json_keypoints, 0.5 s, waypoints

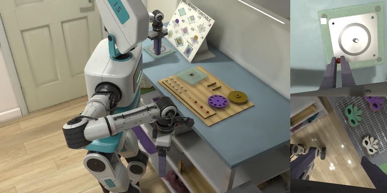R 323 -395 196, 0 0 -100, 0 -100 0, 128. L 129 679 30, 0 1 -100, 72 70 1, 12. Base. Camera 428 -1289 1194, -15 78 -61, 98 18 -2
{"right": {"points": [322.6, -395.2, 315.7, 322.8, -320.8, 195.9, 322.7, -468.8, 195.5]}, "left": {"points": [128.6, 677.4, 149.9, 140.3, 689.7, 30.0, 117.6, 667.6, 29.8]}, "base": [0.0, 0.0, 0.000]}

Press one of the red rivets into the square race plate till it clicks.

{"right": {"points": [323.4, -392.5, 316.6, 323.5, -318.5, 196.6, 323.4, -466.5, 196.6]}, "left": {"points": [128.3, 679.1, 147.1, 145.6, 694.7, 27.1, 112.1, 662.7, 27.0]}}
